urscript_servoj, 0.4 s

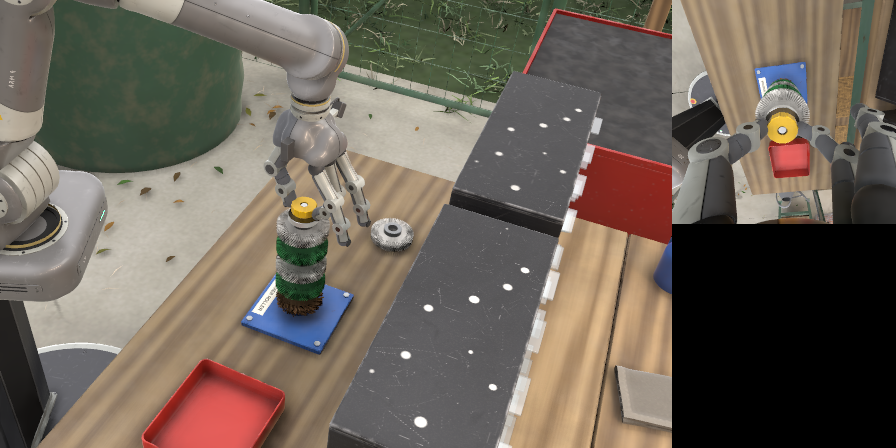R joints 16 10 14 98 -27 85 7, 553 -30 262, 0 0 -100, 84 -54 0, 34, tips 0 -32 175, 30 96 176, 0 25 178, -30 96 176. Torso joints 625. Camera 562 -985 1012, 4 77 -64, 100 1 7
servoj([0.2802, 0.1825, 0.2511, 1.7134, -0.4792, 1.4814, 0.1233])
rq_move(199)
set_thumb([0.000, -0.032, 0.175])
set_index([0.030, 0.096, 0.176])
set_middle([0.000, 0.025, 0.178])
set_ring([-0.030, 0.096, 0.176])
set_torso([0.625])

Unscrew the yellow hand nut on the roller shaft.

servoj([0.3376, 0.1863, 0.3166, 1.7157, -0.4871, 1.4759, -0.6530])
rq_move(223)
set_thumb([0.000, -0.005, 0.166])
set_index([0.030, 0.095, 0.176])
set_middle([0.000, -0.013, 0.159])
set_ring([-0.030, 0.095, 0.176])
